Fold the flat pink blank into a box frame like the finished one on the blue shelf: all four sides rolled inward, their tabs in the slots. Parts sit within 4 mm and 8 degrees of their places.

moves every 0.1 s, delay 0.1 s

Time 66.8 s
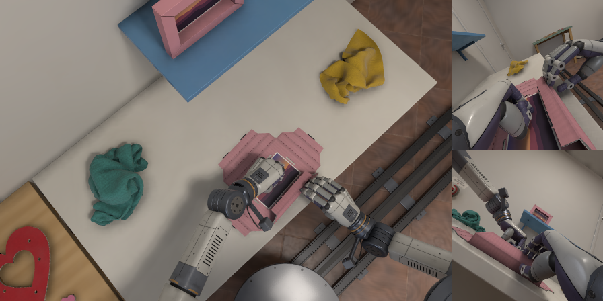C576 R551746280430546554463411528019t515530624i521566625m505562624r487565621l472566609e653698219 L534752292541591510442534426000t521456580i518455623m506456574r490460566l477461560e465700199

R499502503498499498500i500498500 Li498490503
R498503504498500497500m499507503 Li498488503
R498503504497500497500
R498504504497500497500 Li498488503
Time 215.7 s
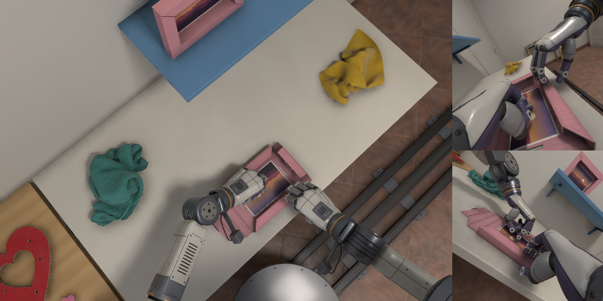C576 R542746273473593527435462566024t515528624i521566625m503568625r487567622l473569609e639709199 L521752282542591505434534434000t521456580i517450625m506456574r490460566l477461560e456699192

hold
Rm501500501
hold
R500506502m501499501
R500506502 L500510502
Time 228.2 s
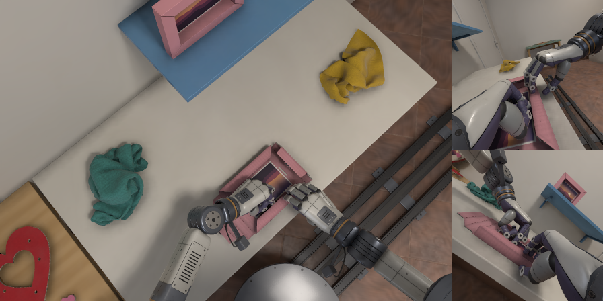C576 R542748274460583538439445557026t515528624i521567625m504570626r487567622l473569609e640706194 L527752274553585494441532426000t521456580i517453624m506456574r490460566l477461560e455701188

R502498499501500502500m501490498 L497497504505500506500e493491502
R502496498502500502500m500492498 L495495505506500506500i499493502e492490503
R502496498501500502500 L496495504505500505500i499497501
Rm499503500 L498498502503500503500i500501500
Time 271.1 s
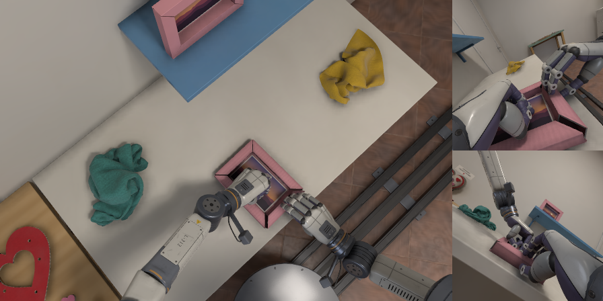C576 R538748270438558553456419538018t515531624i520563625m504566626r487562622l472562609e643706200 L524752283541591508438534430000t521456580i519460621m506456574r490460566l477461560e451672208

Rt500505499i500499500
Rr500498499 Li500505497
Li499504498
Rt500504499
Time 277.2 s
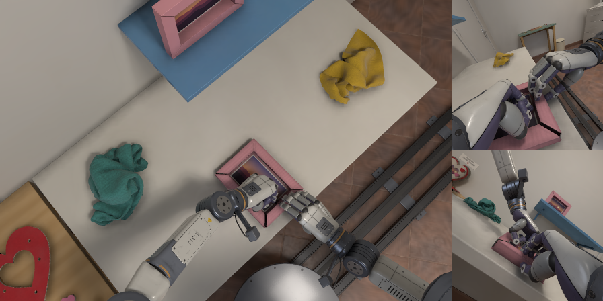C576 R538748270445568548449427545019t515532623i521565625m504567625r488565622l473565609e641705194 L527751276537592487433516428000t521456580i517449625m506456574r490460566l477461560e453666211

R503492497i500507500m500507500l500508500 L497490505502500502500i501504499e497493499
Rt500497500i500502500m500503500
Rm500501500
Rm500499500
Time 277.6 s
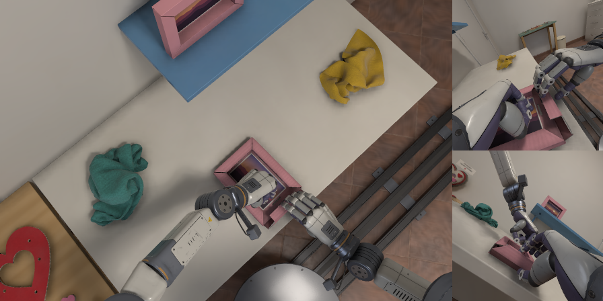C576 R539745269443565550452424543041t515519624i521575625m504576625r488575622l473576609e643703194 L526747278534594490432516428000t521456580i517451625m506456574r490460566l477461560e452663211

hold
hold
R500500499
R500500498
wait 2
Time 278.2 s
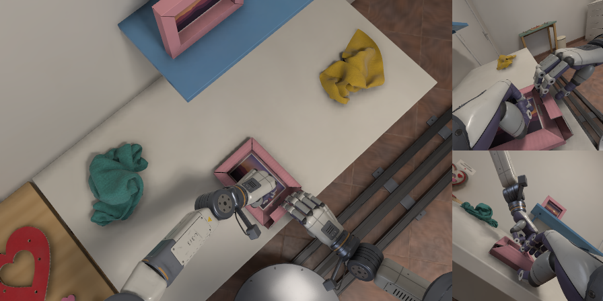C576 R539745269443565550452424543040t515519624i521574625m504575625r488575622l473577609e643703194 L526747278534594490432516428000t521456580i517452625m506456574r490460566l477461560e452663211

hold
R506499500499500499500t500505500i500495500m500495500r500495500l500496500 L500502506501500501500
R512498499 L499505512503500503500e506509503
R514498496498500498500i500495500m500495500r500495500l500496500 L499509512504501504500e505515499
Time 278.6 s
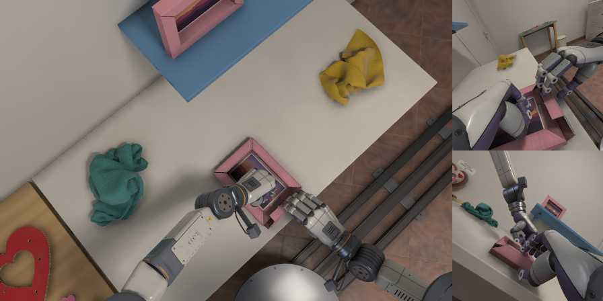C576 R541745268443566550451424544035t515522624i521571625m504572625r488572622l473574609e644702194 L526747280533594491432517428000t521456580i517452625m506456574r490460566l477461560e452663212

R511499493t500503500i500496500m500495500r500496500l500496500 L498513508504500504500e504517498
R508500492t500503500l500496500 L498513504e503515497
R506503493500500499500t500504500m500499500 L498513502e503514497
R503505496t501514497i500493498m500497499 L500511500e503513497
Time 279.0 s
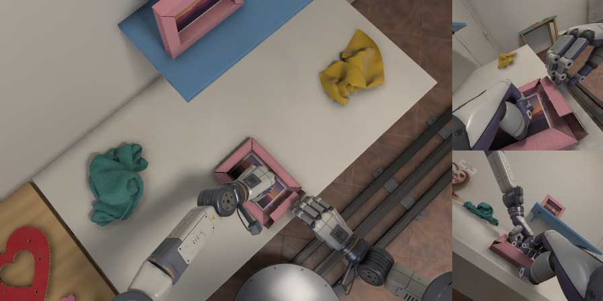C576 R545744266444567549450426545026t515526624i521567625m504566625r488567622l473570609e648698192 L525752283529595495431517429000t521456580i518453624m506456574r490460566l477461560e454669211

R501506498t500503500i500498500m500499500 L499514499e503514497
R500505501t499497501i500502501m500500501 Li499498501
Rm500501500 L498514498
R499502503i500502500m500501500
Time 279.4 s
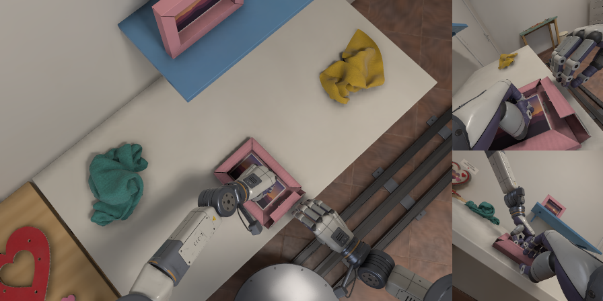C576 R546746264444567549450426545021t515529624i521565625m504566626r488567622l473569609e648697193 L526752283530595496432518429000t521456580i518455624m506456574r490460566l477461560e455672210

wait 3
Li499496501
hold
R499500503 Li499495502
Li498491503
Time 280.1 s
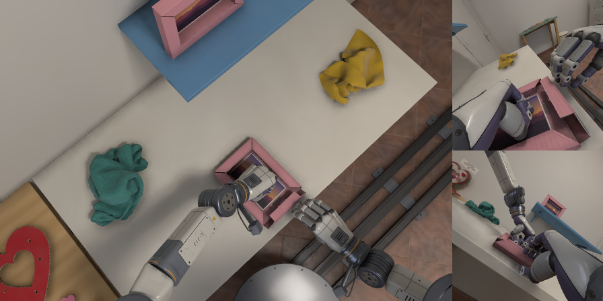C576 R545746265444567549450426545024t515527625i521566625m504566625r488567622l473569609e648697193 L526752283530595496432518429000t521457580i518455623m506456574r490460566l477461560e455672210

hold
Li498493502
Li498492502
Li498493502
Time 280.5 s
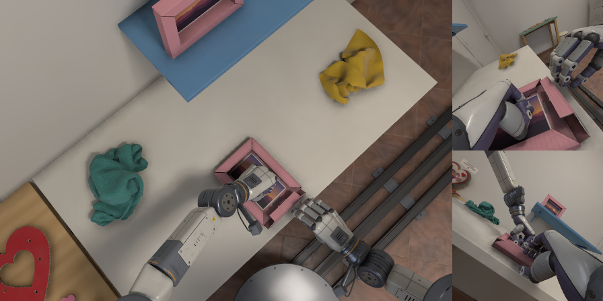C576 R545746265445567549450426545024t515527625i521566625m504566625r488567622l473569609e648697193 L526752283530595496432518429000t521456580i518454624m506456574r490460566l477461560e455672210

R499501502 Li499495502
R498502503500500501500 Li498493502
R495502506499500499500 Li499494502
R491500512495500494500 Li498491503
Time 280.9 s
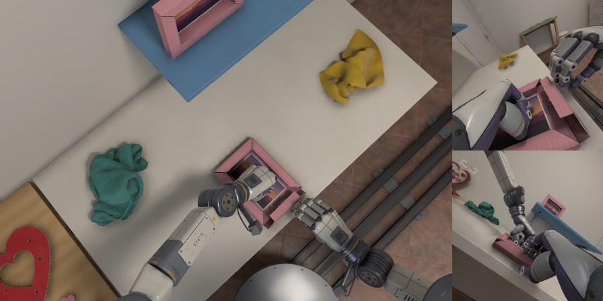C576 R545746265444567549450426545024t515527625i521566625m504566625r488567622l473569609e648698193 L526752283530595496432518429000t521456580i518455624m506456574r490460566l477461560e455672210

R488498514492500491500 Li498492503
R489499512491500490500 Li498491503
R491500510491500490500 Li498490503
R492502509491500490500 Li498490503
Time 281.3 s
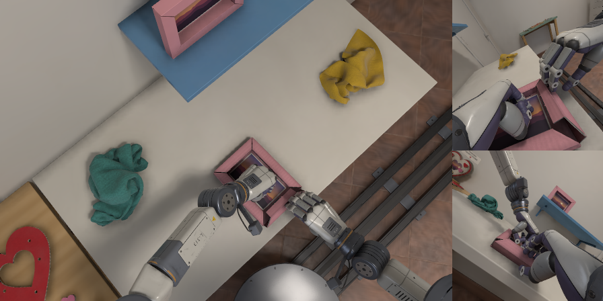C576 R541746269452577542442436551024t515527625i521566625m504566625r488567622l473569609e640702188 L526752283530595496432518429000t521456580i518454624m506456574r490460566l477461560e455672210

R493503509491500490500
R494504508491500490500 L498512499
R496504506492500492500
Li498490503
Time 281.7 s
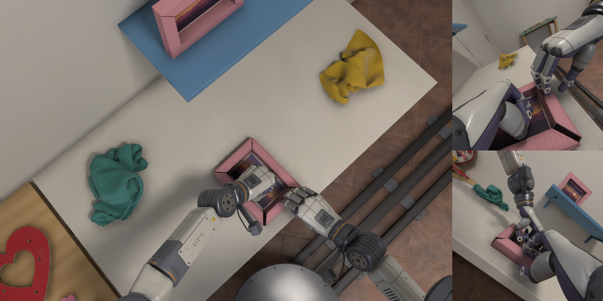C576 R540746271463587533435451558024t515527625i521566625m504566625r488567622l473569609e627709181 L526752283530595496432518429000t521456580i517453624m506456574r490460566l477461560e455672210

hold
Rm500500501
Li498490503
hold
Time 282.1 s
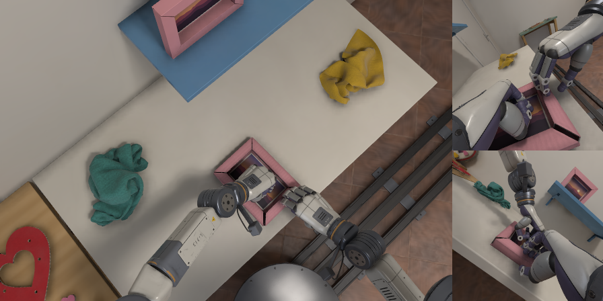C576 R540747271465588531434453559024t515527625i521566625m504567625r488567622l473569609e624710180 L526752283530595495432518429000t521456580i517453624m506456574r490460566l477461560e454672210

R499504503
R499506503500500500500e505500505
Rm500499500e508499507 Li498489503
R499507502500500501500
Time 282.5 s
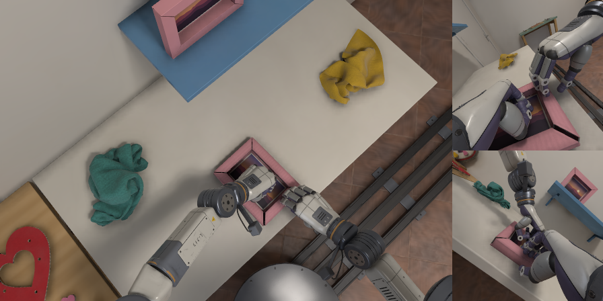C576 R539747271465588531434453559024t515527625i521566625m504567626r488567622l473569609e624710181 L526752283530595495432518429000t521456580i517452624m506456574r490460566l477461560e454672210

Rm500498500
Li498490503
hold
L499512500
Rm500497500
R500505502500500500500 L499509500
R500506502501500501500 L499505499e500503500
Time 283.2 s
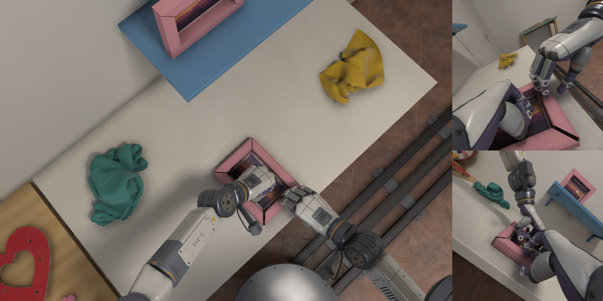C576 R539747272464587532435451558024t515527625i521566625m504567625r488567622l473569609e626710182 L526752283530595495432518429000t521456580i517453624m506456574r490460566l477461560e454672210

R500507501501500502500 L500502498498500500500
R501508501501500502500 L501498496496500497500i498490502
R501508501501500502500 L503498493495501495500i499494501
R501508501501500502500m500498501 L503500490494500495500i500503499
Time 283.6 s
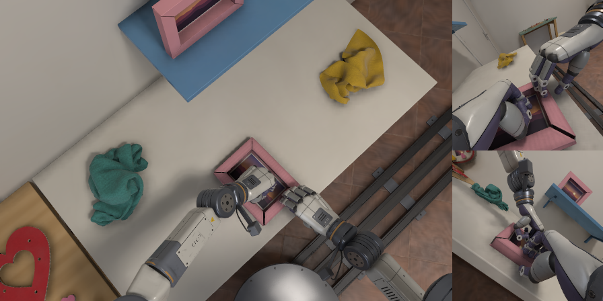C576 R539748272461585535437448557024t515527625i521566625m504566625r488567622l473569609e628709182 L526751281531595492432517429000t521456580i516443627m506456574r490460566l477461560e454672210

L502503489494500495500i501507499
R500508501 L502504491495500496500i501507499
R500508501 L503504493497500497500i501505499
L503504495i500502499
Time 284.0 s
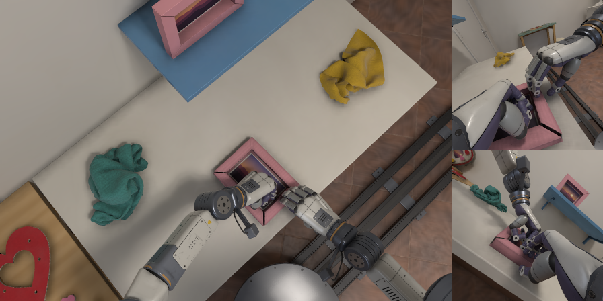C576 R539748272459584537438445556024t515527625i521566625m504566625r488567622l473569609e630708183 L527752277537592486433516428000t521456580i517450625m506456574r490460566l477461560e452674208

L503503497499500499500i500502499
L502503498
Rm499498501 L502503498i500499500
hold
hold
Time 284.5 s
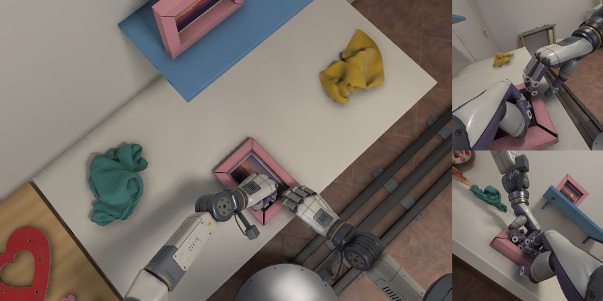C576 R539748272459584537438445556024t515527625i521566625m504566625r488567622l473569609e630708183 L528752276538591485433516427000t521456580i517453624m506456574r490460566l477461560e452675207

Rm500499502
Li500498501
hold
Li500499500
hold
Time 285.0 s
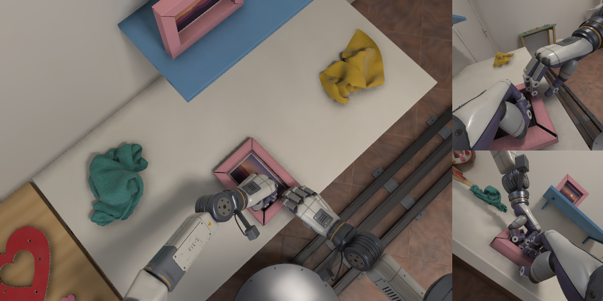C576 R539748272459584537438445556024t515527625i521566625m504566626r488567622l473569609e630708183 L528752276538591486433516427000t521456580i517452625m506456574r490460566l477461560e452675207

hold
hold
R501508501499499499500 L503503497
hold
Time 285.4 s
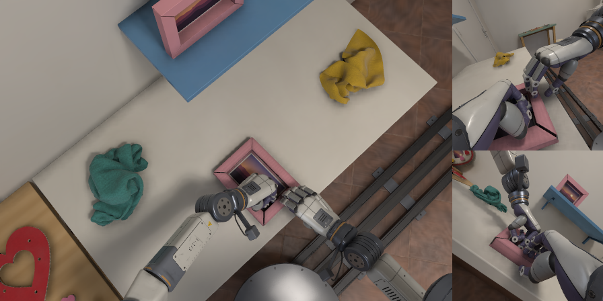C576 R539748272459584537438445556024t515527625i521566625m504567626r488567622l473569609e630708183 L528752276538591486433516427000t521456580i517453624m506456574r490460566l477461560e452675207

R500507501m499498500
hold
R501508500
Rm500498500
hold
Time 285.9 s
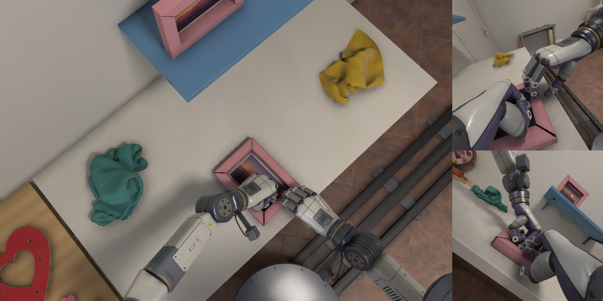C576 R539748272459583537437445555024t515527625i521566625m503567626r488567622l473569609e631708184 L528752276538591486433516427000t521456580i517453624m506456574r490460566l477461560e452675207

Li500498500
R500507501
Rm500496500
R500508501
R501509501 L501504499i500497500
R501512501 L500505500
